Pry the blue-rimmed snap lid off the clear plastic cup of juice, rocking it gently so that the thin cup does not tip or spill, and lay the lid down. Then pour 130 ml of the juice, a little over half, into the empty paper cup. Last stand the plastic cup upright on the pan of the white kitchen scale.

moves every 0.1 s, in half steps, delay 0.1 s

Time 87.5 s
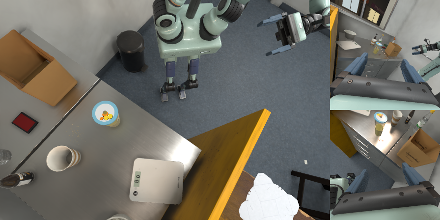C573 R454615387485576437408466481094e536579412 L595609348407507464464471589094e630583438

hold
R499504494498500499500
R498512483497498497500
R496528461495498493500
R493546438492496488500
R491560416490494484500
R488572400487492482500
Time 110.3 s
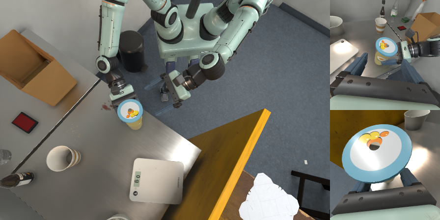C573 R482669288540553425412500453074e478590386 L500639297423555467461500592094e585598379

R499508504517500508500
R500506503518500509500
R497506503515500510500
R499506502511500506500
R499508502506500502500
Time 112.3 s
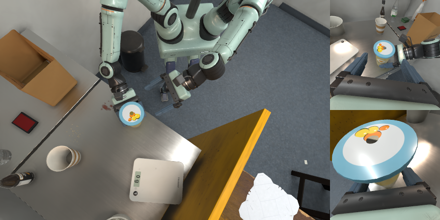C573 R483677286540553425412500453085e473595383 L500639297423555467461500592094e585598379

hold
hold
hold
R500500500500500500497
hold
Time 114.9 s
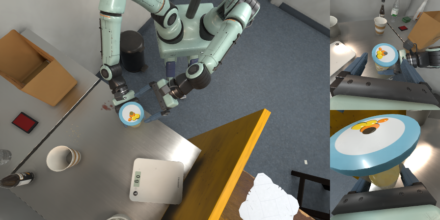C573 R483678285540550424412500453076e472596382 L489646292423555468461500592094e575607373

L469522488
L473518491
L479512494
L484510495
L491508495
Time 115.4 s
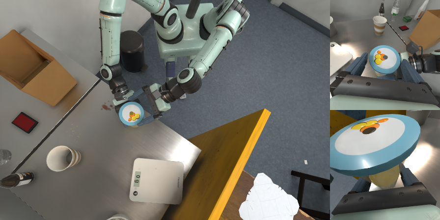C573 R483678285541550424412500453076e472596382 L484650289423555468462500592094e570613371

L495504496
hold
hold
hold
L500500500500500500494
hold
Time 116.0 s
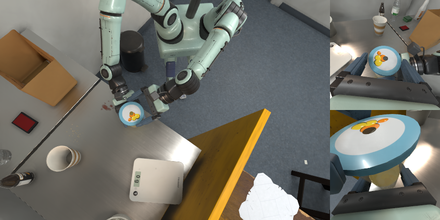C573 R483678285541550424412500453076e472596382 L483651289423555468461500592093e569614371

hold
L500500500500500500494
hold
hold
hold
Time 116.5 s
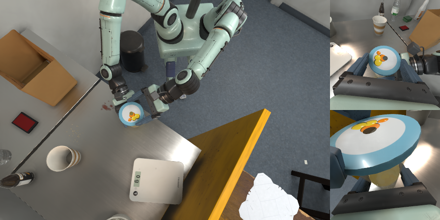C573 R483678285541550424412500453076e472596382 L483651289423555468462500592087e569614371

L501498498502500501494
L501498498504500501500
L501496498506500502500
L500496500509500502500
L499494502509500505500
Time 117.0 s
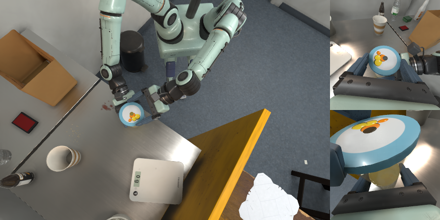C573 R483678285541550424412500453076e472596382 L483650289422555470462497592086e569615370

L499494502509500505500
L500500500507500503500
L500498500502500501500
L500498500494500498500
L500496500485500493500
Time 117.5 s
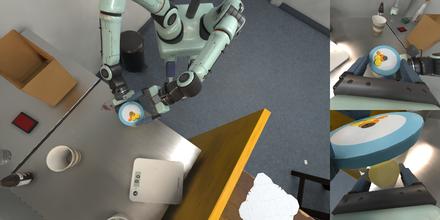C573 R483678285540550424412500453076e472596382 L483650289421555471462493592086e569616370

L500496500481500492500
L500494500483500492500
L500490500493500497500
L501484498500500500500
L500478500506500502500
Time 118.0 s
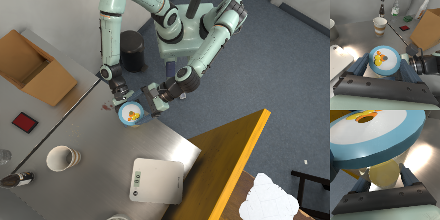C573 R483678285540550424412500453076e472596382 L483647289424555467462503592086e569613372

L500478500506500502500
L499482502
L499488502502500501500
hold
hold
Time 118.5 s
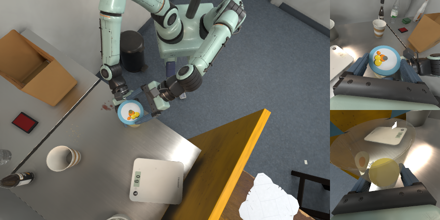C573 R483678285540550424412500453076e472596382 L483644289423555468462500592086e568614372

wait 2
L512500492500498500500
L527498483501494498500
L554498464501486498500
L578498448503480497500
L601498432503474497500
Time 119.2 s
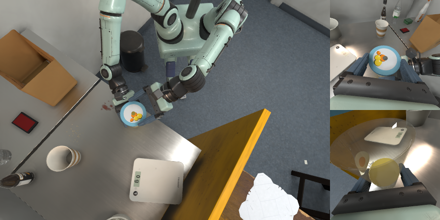C573 R483678285540550424412500453076e472596382 L491644284426556463456500590086e571612371

L610502427504470495500
L609524429504464495500
L598554435503462493500
L573590454503460493500
L548616469503462493500
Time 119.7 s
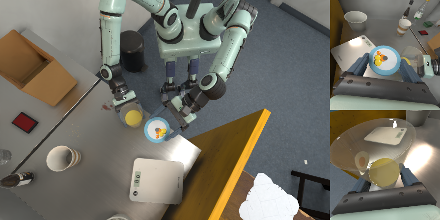C573 R483678285540550424412499453076e472596382 L511649271438559449437499577086e577610370

L525628484504468495500
L515626491503476497500
L508616496501486498500
L504604498
L500582500500498500500
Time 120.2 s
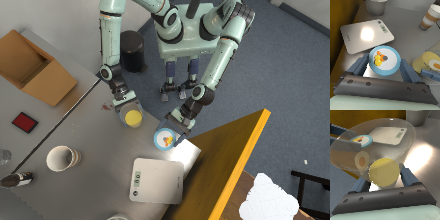C573 R483678285540550424412500453076e472596382 L517677268450562439422500563086e575615368

L500560500
L500540500
L500528500
L500516500
L500506500500500500510
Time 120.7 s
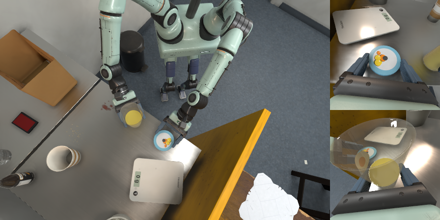C573 R483678285540550424412500453076e472596382 L517687268451562439422500563086e577619365

hold
L500500500
hold
R500498500 L502500501
R500492500 L507496508
R500480500 L513488516
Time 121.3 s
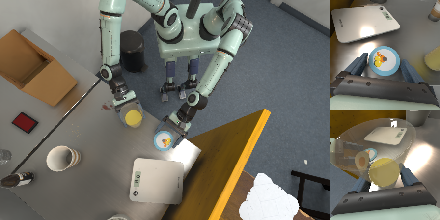C573 R483678285540550424412500453076e472595382 L517687269451562439422500563094e577619365

R501460498 L525476530
R500444497498502499500 L537464540
R488440483500506497500 L549448547499500502500
R472446465500514497500 L555432552497500503500
R452466441501522496500 L561418555496500505500
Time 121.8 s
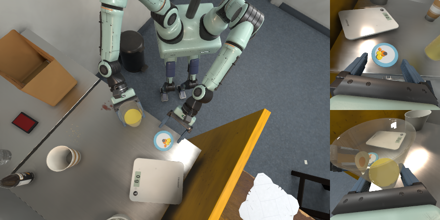C573 R482669284539550423411500455076e476592385 L524680276450561439422500563094e588607370

R439486425501528496500 L563412556495500503500
R433500418501530493500 L564408557495500503500
R431504414501532493500 L564408557495500503500
R431506414501532493500 L567408557496500505500
R431506414501532496500 L567408557496500505500
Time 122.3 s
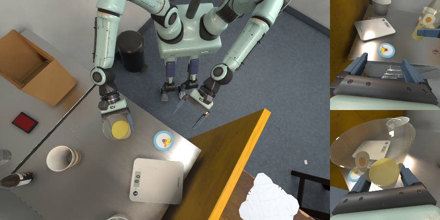C573 R468667265523549416403505476076e472599376 L539659290449557436422500563094e604592385

R430504415501532496500 L566408556496500505500
R431504416501532496500 L564410554496500505500
R438504424499530494500 L561416552496500505500
R447504435499526494500 L555424547
R461502453501520496500 L541442535497502503500
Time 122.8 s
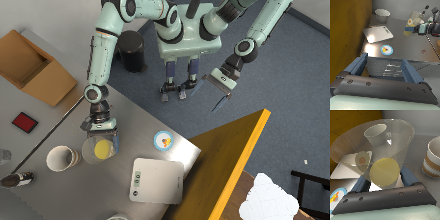C573 R456668249507550414400509496076e473610364 L551641301447553434422500563094e614583404

R474500469501512498500 L527462524
R487500484500506500500 L514482511
R495498493
hold
hold
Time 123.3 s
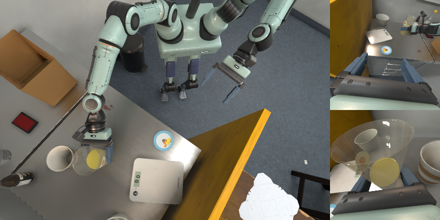C573 R452668243502550413401510504076e475613360 L555635305446552434422500563094e617582409

hold
R502498501501504496500
R502498501500506490500
R504496501499510482500 L502500501
R507494501499514473500
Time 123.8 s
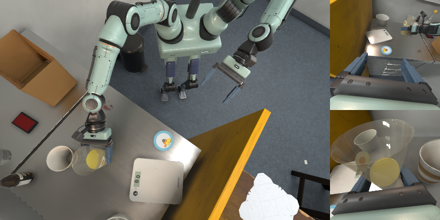C573 R452668243502550413401515507076e475612360 L555635305446552434422500563094e617582409

R508492499498520468500
R510490498499522463500 L500500500
R508490491499522460500
R503488484497522459500
R500488474493520461500
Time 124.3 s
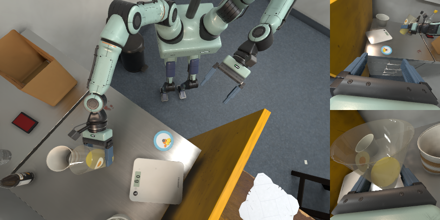C573 R453666243502549413410538520076e477612359 L555635305446552434422500563094e617582409

R494486469490520461500
R488484464485520462500
R483484463479518462500
R479482465476516463500
R477480471475514464500
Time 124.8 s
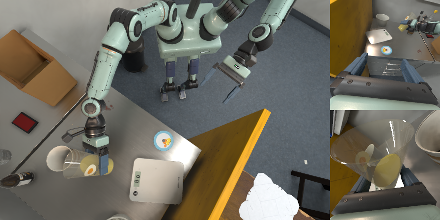C573 R452664235502540409429565527076e475619356 L555635305446552434422500563094e617582409

R475476477476514466500
R477476484478512467500
R480480489481510472500
R485482493485506477500
R491486495488504483500
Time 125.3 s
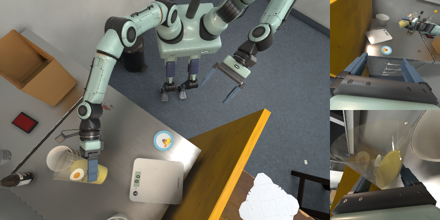C573 R447659231502524403451585520076e470625356 L555635305446552434422500563094e617582409

R494488498491504485500
R498488499493502487500
R498488499494502488500
R498488499494502488500
R497488497494502488500
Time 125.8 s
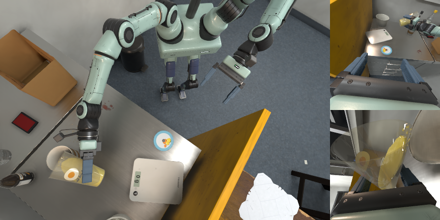C573 R446657230502519402460590517076e469626356 L555635305446552434422500563094e617582409

R496490499494502488500
R497490500496502486500
R497488500496502486500
R497488500494502485500
R497488500493502487500
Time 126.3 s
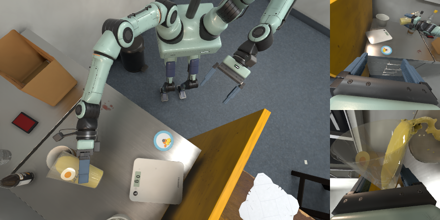C573 R445655230502516401469594515076e468626356 L555635305446552434422500563094e617582409

R497490500494502488500
R497490500496502489500
R496490502498502490500
R497492500498502493500
R499496502
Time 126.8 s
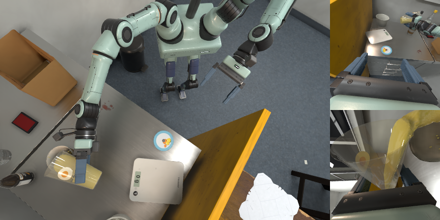C573 R444652230502512401479597512076e468626357 L555635305446552434422500563094e617582409

hold
hold
hold
hold
hold
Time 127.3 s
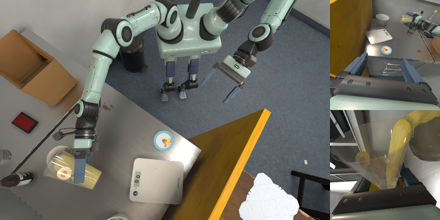C573 R444652230502512401479597512076e467626357 L555635305446552434422500563094e617582409

hold
hold
hold
hold
R500500500
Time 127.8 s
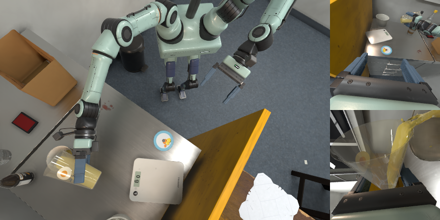C573 R444652230502512401479597512076e467626357 L555635305446552434422500563094e617582409

R500502500502500504500
R503506500502498510500
R504514501506496518500
R507520501507494526500
R509526502512494533500
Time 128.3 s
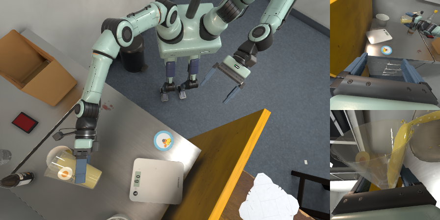C573 R445654230502515401470595514076e468626357 L555635305446552434422500563094e617582409

R512528502515494538500
R515526504517492539500
R519526505519490541500
R521524509520490539500
R523522513521488538500
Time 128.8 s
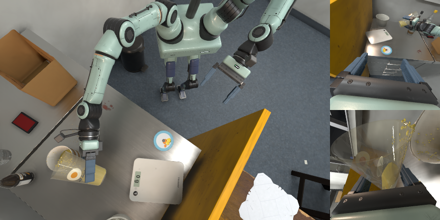C573 R448660231502526403446581520076e471624356 L555635305446552434422500563094e617582409

R521520519522488536500
R521518525521486535500
R519516531520486536500
R518516535520484536500
R512514533515484538500
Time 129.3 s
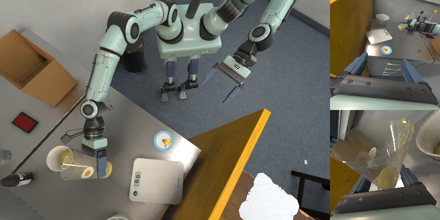C573 R452664236502540409423559525076e475617357 L555635305446552434422500563094e617582409

R509512528511482537500
R504512521505480538500
R507508513503478538500
R534504499500476536500
R568498483499474533500
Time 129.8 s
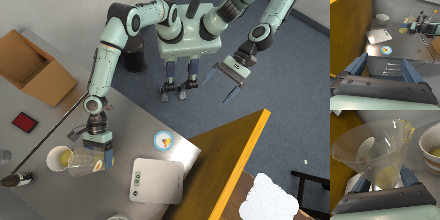C573 R455667241503546411406531513076e475613360 L555635305446552434422500563094e617582409

R600494468497474526500
R618490459496474520500
R626490455497474516500
R627488454499474514500
R627488454499474514500
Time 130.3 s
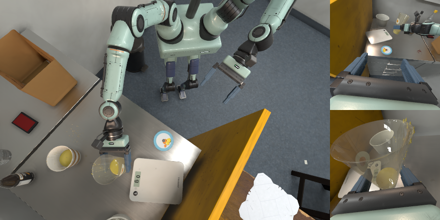C573 R476665234511546412401516495076e483614355 L555635305446552434422500563094e617582409

R627488454497476516500
R627490454497476516500
R626490452497476516500
R618492456497476513500
R604496463498480512500
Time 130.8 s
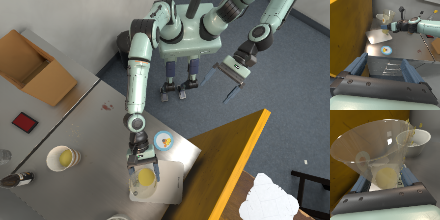C573 R504663225522546414403504477076e498619347 L555635305446552434422500563094e617582409

R569510476499486507500
R533520488
R507520495499498502500
R500510500
hold
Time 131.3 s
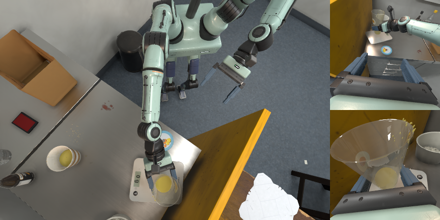C573 R515666221527547416405500469076e502624344 L555635305446552434422500563094e617582409

hold
hold
R500510500
R500520500498500499500
R500530500
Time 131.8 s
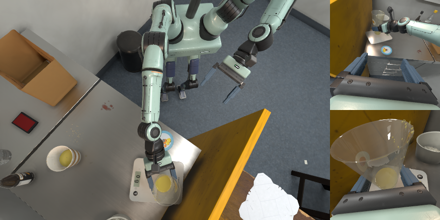C573 R516667221527546416405500469076e502624344 L555635305446552434422500563094e617582409

R500532500496500499500
R498528499
R500524500
hold
hold
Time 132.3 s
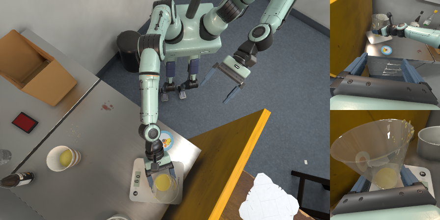C573 R516673221527545415405499469076e499627343 L555635305446552434422500563094e617582409

hold
R500500500500500500519
hold
R500500500
hold
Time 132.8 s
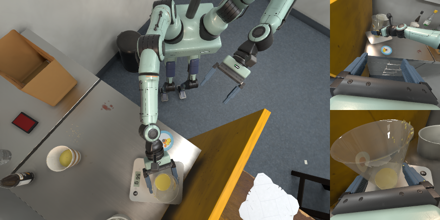C573 R516673221527544415405499469094e499627343 L555635305446552434422500563094e617582409

R499500502
R494498511
R490496525
R483490550
R478482572
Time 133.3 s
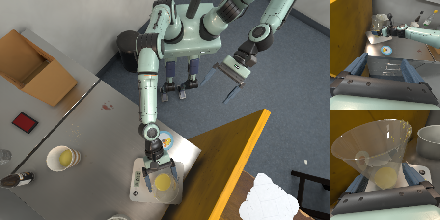C573 R514673223527544415405499469094e494623346 L555635305446552434422500563094e617582409

R474466590
R473454597
R476442594
R478440585
R484450564
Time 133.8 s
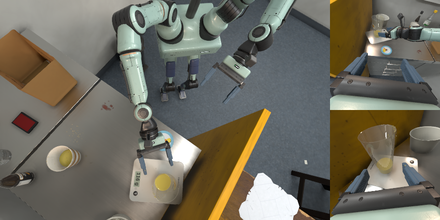C573 R508664242527544415405499469094e476610362 L555635305446552434422500563094e617582409

R488466544
R494484523
hold
hold
hold
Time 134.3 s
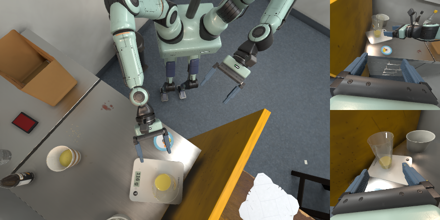C573 R506658249527545415405499469094e474605368 L555635305446552434422500563094e617582409

hold
hold
hold
hold
hold
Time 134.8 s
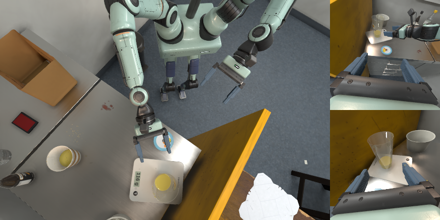C573 R506658249527545415405499469094e474605368 L555635305446552434422500563094e617582409

hold
hold
hold
hold
hold
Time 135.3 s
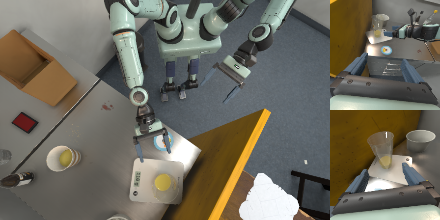C573 R506658249527545415405499469094e474605367 L555635305446552434422500563094e617582409

hold
hold
hold
hold
hold
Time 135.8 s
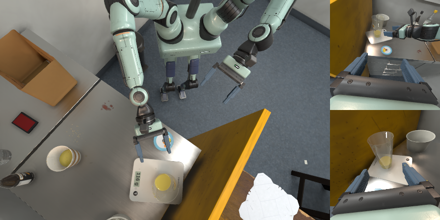C573 R506658249527545415405499469094e474605367 L555635305446552434422500563094e617582409

done
